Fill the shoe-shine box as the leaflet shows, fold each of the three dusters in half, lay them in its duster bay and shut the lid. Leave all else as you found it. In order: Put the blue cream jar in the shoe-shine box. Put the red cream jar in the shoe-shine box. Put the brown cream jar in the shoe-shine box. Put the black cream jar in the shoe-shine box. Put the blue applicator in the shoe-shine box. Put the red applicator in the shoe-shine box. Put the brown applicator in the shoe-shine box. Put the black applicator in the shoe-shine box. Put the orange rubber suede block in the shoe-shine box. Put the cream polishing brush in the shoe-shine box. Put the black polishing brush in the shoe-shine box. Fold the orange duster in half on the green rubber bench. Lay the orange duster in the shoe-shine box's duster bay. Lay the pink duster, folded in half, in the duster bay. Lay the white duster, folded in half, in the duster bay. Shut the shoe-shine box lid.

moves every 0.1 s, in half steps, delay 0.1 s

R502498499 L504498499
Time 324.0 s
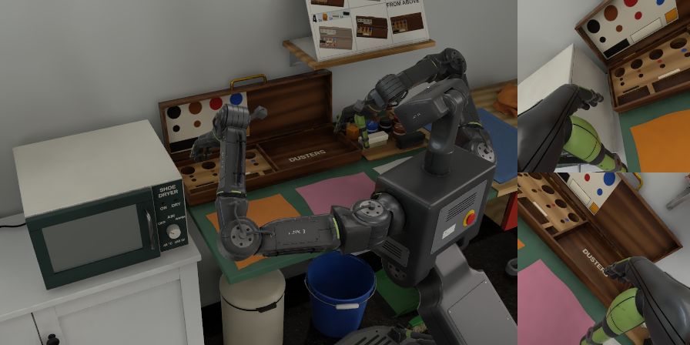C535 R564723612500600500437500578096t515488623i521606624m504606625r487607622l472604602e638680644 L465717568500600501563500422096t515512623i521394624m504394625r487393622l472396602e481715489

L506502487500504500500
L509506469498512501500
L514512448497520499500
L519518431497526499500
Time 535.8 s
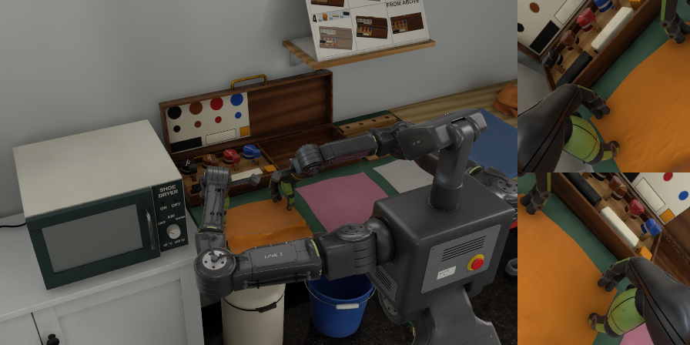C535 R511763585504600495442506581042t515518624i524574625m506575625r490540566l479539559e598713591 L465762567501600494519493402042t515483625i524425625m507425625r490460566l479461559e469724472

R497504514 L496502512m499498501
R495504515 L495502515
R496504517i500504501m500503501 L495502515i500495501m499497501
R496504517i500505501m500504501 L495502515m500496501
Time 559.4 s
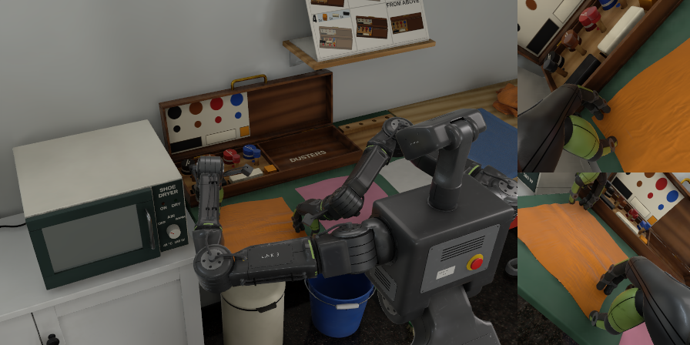C535 R525760549494600508445490583032t515522625i524569625m506569625r490540566l479539559e591704583 L462760570503599489517489402036t515475624i525423626m507426627r490460566l479461559e468730480

R486494548490508495500 L528492449507508502500i499508499
R485498551489508493500t500501500 L528496451504508500500
R484498549489506493500 L529496453504508500500m500501500
R487500544492506495500 L526498456506506500500
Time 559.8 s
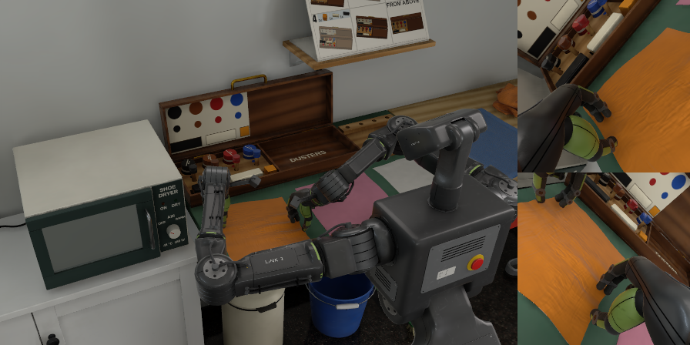C535 R522759558499600501449498586030t515524624i524569625m506569625r490540566l479539559e593705586 L467759561501600493512493401030t515475624i524431626m507430625r490460566l479461559e469726469

R490502536492506497500 L523502459504504500500
R494510524 L517508472502504499500
R497514514 L510514486
R500514506500500500500 L504512494500500500500
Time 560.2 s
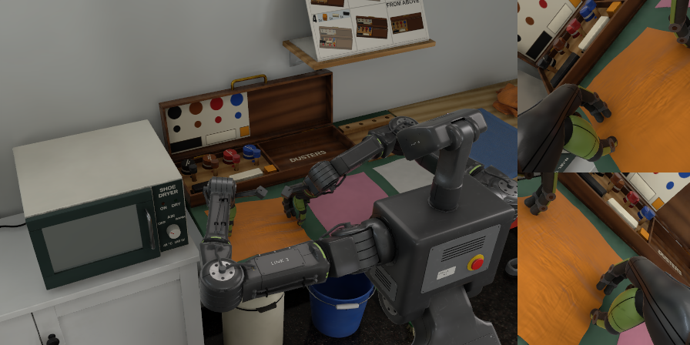C535 R520761564501600497451504587030t515525624i524569625m506569625r490540566l479539559e595707588 L471761554500600496508496400030t515475624i524431626m507431625r490460566l479461559e473718458

R501508504 L502508495
L503504497
hold
hold
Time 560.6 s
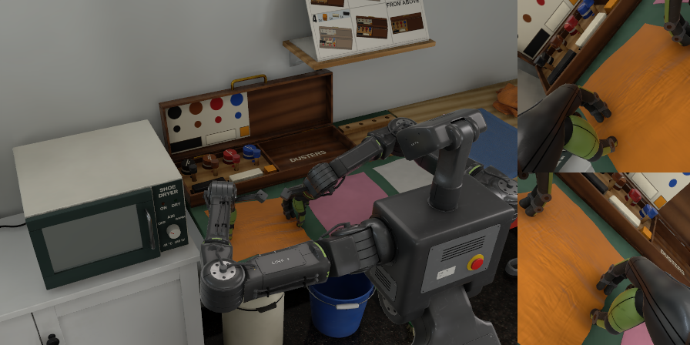C535 R519763565501600497451504587030t515525624i524569625m506569625r490540566l479539559e595708588 L471763553500600496509496400030t515475624i524431626m507431625r490460566l479461559e473717456

R498494501 L501494502
R494492502 L499492503
R490492502 L496492506
R486496503 L494496507
R490500502 L496500506
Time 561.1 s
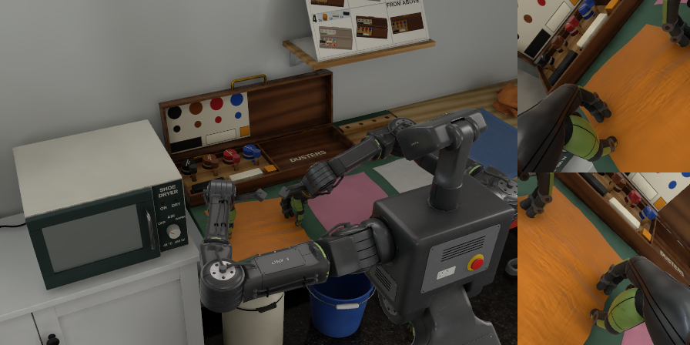C535 R517762566502600496451504587030t515525624i524569625m506569625r490540566l479539559e594708587 L470762554500600496509496400030t515475624i524431626m507431625r490460566l479461559e473718457

R497504499 L499502503
hold
hold
hold
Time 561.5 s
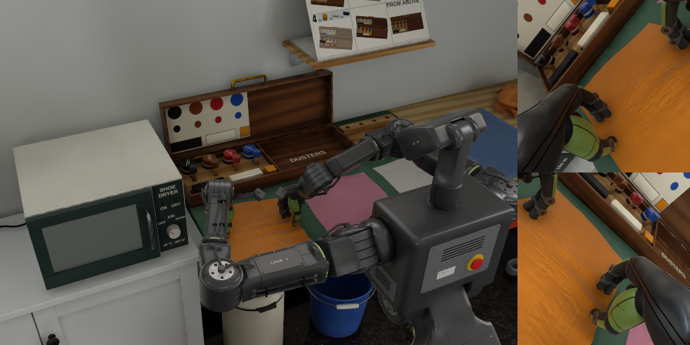C535 R516762566501600497451504587030t515525624i524569625m506569625r490540566l479539559e593708587 L470762555500600496509496400030t515475624i524431626m507431625r490460566l479461559e473719458

R503500501 L502500499
R503502501 L502502499
R502504499 L502504499
R504506499 L504504499
R504508499
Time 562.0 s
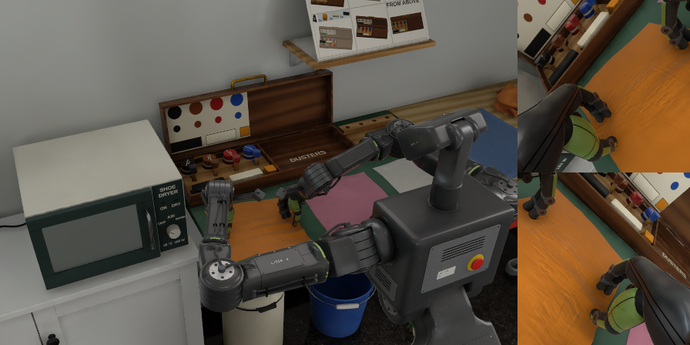C535 R516763566501600497451504587030t515525624i524569625m506569625r490540566l479539559e593709587 L470763555500600496509496400029t515475624i524431625m507431625r490460566l479461559e473718458

Rt500503499i500499500m500499500 L502506499
Rt500508499i500497500m500497500r500501498l500500498
Rt501512497i499495499m500495499r500500497
Rt501511498i499495499m500495499r500500497l501500497
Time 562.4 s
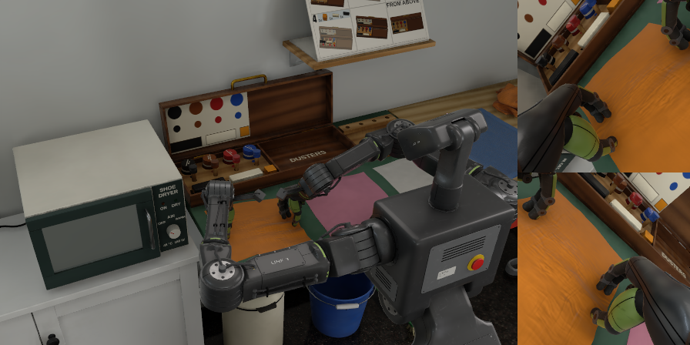C535 R516763566501600497451503587025t515529624i524568625m507568625r490540565l479539558e593709587 L470763555500600497509497400029t515475624i524431625m507431625r490460566l479461559e473718457

Rt500506499r500500497 Lm499500500
Rt499499501i500496500r500500497l501501498
Rt499496501i500497500m500500501r500500497l500500498
Rt499496501m500501501l500500498 Lm500499500
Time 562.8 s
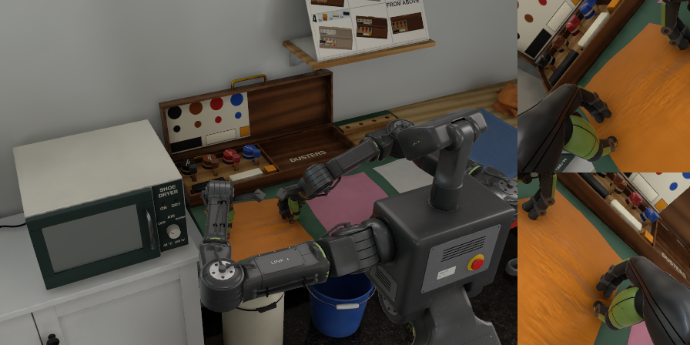C535 R516763566500600497451503587016t516535623i524568625m506564624r490540562l479540555e593709587 L470763555500600497509497400029t515475624i524432625m506432625r490460566l479461559e473718457

Rt500497501r500501499l500501499
Rt500497501l500501500
Rr500501501l500500502 Lm501499501
Rr500500502
Rt500503499i500496499m500499500l500499502 L503504497t500495500i500504500m500504500
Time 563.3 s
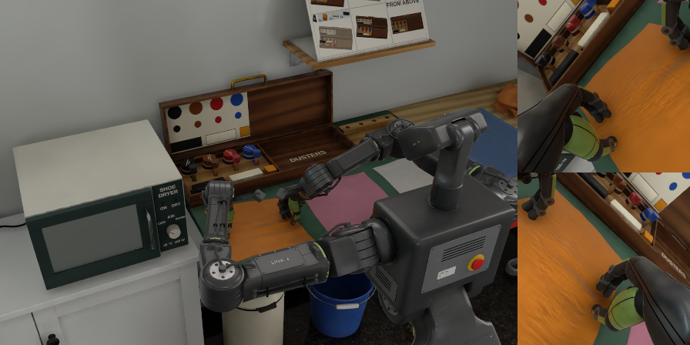C535 R516763566500600497452503587020t515531624i524568625m506564624r490541561l479540555e593709587 L470763555500600497509497400029t515475624i524432625m506431625r490460566l479461559e473718457

R504506494t500508498i499493499m500497499r500501500l501500500 L502504495m500505500
R506506493t501511497i499492499m499495499r500501498l500501498 L503506492t500495500i500505500
R507504491r500500497l501501498 L503506490t500495500i500501500m500505500
R508506488t501506498i499491498m500497499r499500497l500501498 L504506488m500505500
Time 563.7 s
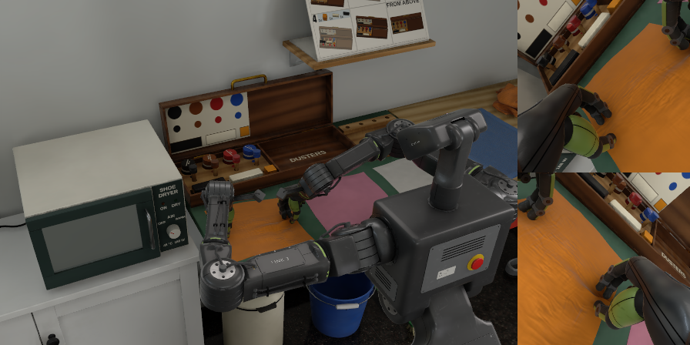C535 R516763566500600497452503587008t516540621i524567625m506560623r491541560l479541555e593708587 L469763554500600497509497400021t515469624i524430626m506437625r490460566l479461559e473717456

R507506489i499491498m500498499r499500497l500501498 L505506490t500496500m500505500
Rt500502500i499491498l500500498 L505506490t500496500m500505500
R505504492r500501498l500501498 L505506490t500496500m500505500
Rt500502500m500498500 L504504488t500496500i499505499m500505500
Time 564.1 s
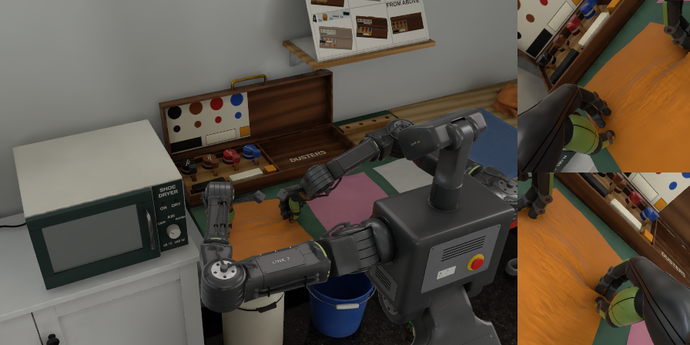C535 R517763565501600497452503588003t517543621i523563625m506558623r490541558l478541552e593708587 L470763553500600497509497400016t515465624i524427626m506442625r490460566l479461559e474717455

Ri499494498r500501499 L504506488t500496500i499505499m500505500
R504504494t500502499i499494499m500498500r500501499l500500499 Lt500496500m500505500
Rt500503499m500498500 Lt500496500i500504499m500505500
R503506497r500501499 L502504495t500496500m500505500
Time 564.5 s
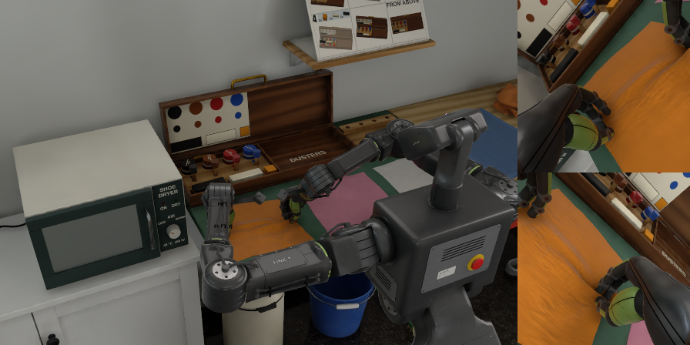C535 R517763565501600497452503587000t516544621i523560624m506557623r490542556l478542551e593709587 L470763552500600497509497400008t515460625i524426626m506449626r490460566l479461559e474716454

Ri500495499m500497500 Lt500494500i500503499m500504500
Rm500497499 L502506495
Rt500504499i500495499 Lt500494499
R502504495 L503506497t500495498i499502500m499505498
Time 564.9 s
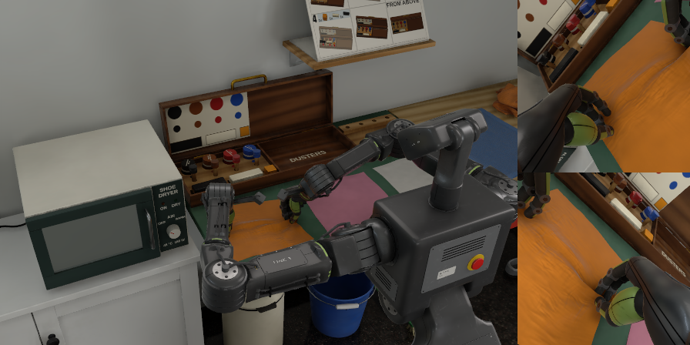C535 R517763565501600497452503587000t517543621i523559625m506556623r490543556l478542551e593708587 L470763552500600497509497400003t516458626i524429625m507450627r490460566l479461559e474716454

Lt500488496i499507499m499508496r500500498l500499498
R502506495t500505498i499494498m500497499 Lt501483494i499509499m499510495r500500497l501500497
Ll501500497
Lr500500497l501500497
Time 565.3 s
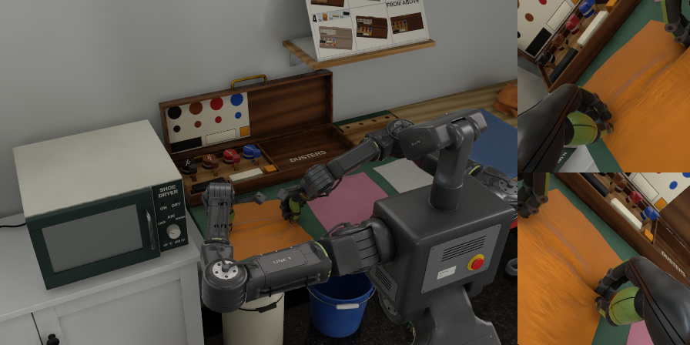C535 R517763565501600497452503588000t517543621i523558625m506556623r490543556l478542551e593708586 L470763552500600496509496400000t518451624i523436624m507451626r490460563l479461557e474716454

Lr500500497
Lr500500497l500500498
Lt498490496i500503499r500500497l500500498
L502498499500500500500t497493497i500502499m499503497r500500499
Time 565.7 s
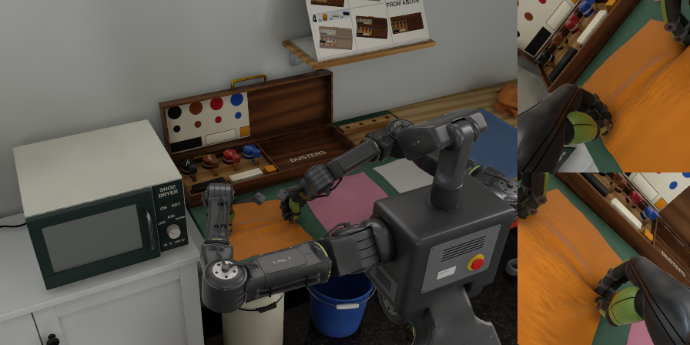C535 R517763565501600497452503588000t517543621i523558625m506556624r490543556l478542551e593708586 L470763552500600496509496400000t519448623i523437624m507455624r491460559l479461554e474716454

L502496499t497507501i500499500m500493500r500500502l500500502
L503494501t497519502i500496501m501481502r499499505l500500505
L501490504t497523501i500495501m500478502
L502490506498500501500t497523502r500500504l500500503
L501494508497500499500t498513500m499492500r500500502l500500502
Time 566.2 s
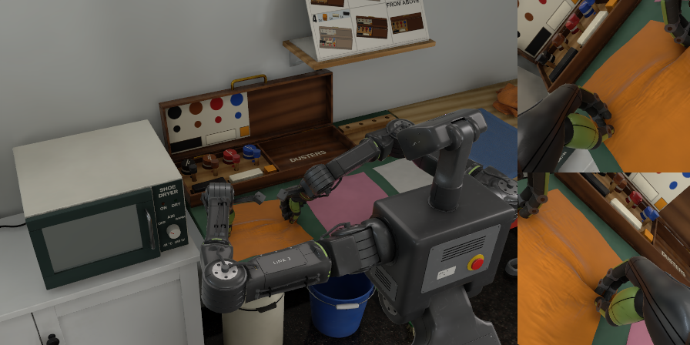C535 R517763565501600497452503588000t517543621i523558625m506556624r490543556l478542551e593708587 L470762552500600496509496400017t516466624i523432625m507436626r490459564l479461558e474716455

L499498509497500499500r500500502
L499498509497500499500r500500501
L501498508496500500500t500501500
L501498508
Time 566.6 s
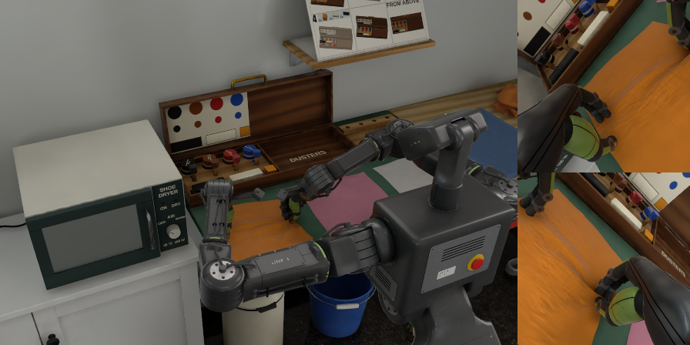C535 R517763565501600497452503588000t517543621i523558625m506556624r490543556l478542551e593708587 L469762554501600494509494401029t515475624i523431625m506431625r490460566l479461560e472719458

L500500506498500501500
L501504502
L502506499
hold
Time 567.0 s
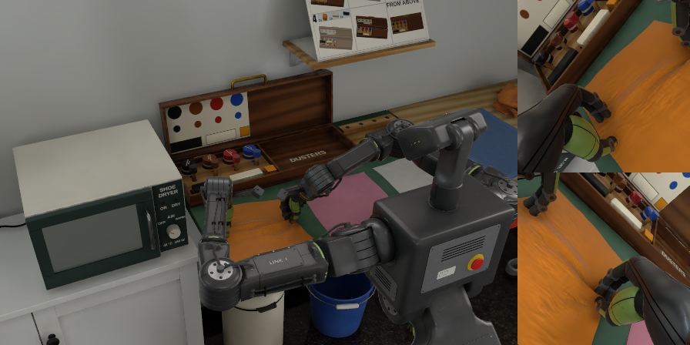C535 R517763565501600497452503588000t517543621i523558625m506556624r490543556l478542551e593708587 L469763555501600493509492401029t515475624i523431625m506431625r490460566l479461560e472720460

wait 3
Li501500500
L502504499
L503504497
L507504489
L507504485i500499501
